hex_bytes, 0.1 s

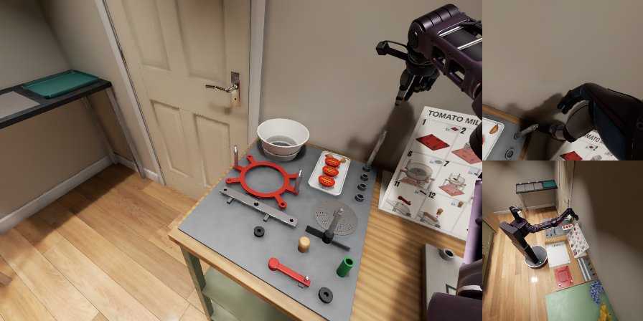R 424 256 544, 3 100 2, 72 -4 69, 28, tips 13 19 104, 20 60 105, 5 59 105, -9 34 56, -18 33 50. Base. Head -14 41. Camera 531, 0 66 75, 100 0 0

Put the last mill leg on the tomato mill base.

7FB8248CA81D804800A64800800800800800800800800800800800800800800800800800800800800
